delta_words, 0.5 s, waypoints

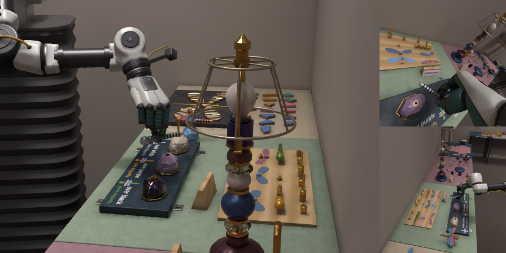R -76 403 1198, 0 100 0, 50 0 -86, 1, tips 16 35 124, 16 58 125, 7 45 63, -10 43 56, -22 42 51. Base. Camera 526, 0 30 95, 100 0 0

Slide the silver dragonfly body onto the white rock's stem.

R right 39 up 18 away 166 cw 35 close 1t502515495i502485494m500500500r500500500l500500500 B500500500
